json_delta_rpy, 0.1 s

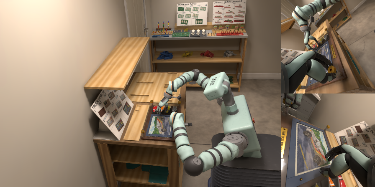R 570 -121 66, 1 0 -100, 77 64 1, 30, tips 13 20 103, 20 63 105, 5 62 105. L 466 91 78, 0 1 -100, -34 94 0, 17, tips 13 -23 104, 20 -53 106, 5 -52 105. Base. Camera 347 1222 1085, 23 -82 -53, -97 -21 -10

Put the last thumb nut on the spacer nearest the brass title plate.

{"right": {"grip": 0.42}, "left": {"position": {"x": 0.1, "y": 0.0, "z": -0.9}, "grip": 0.03}}
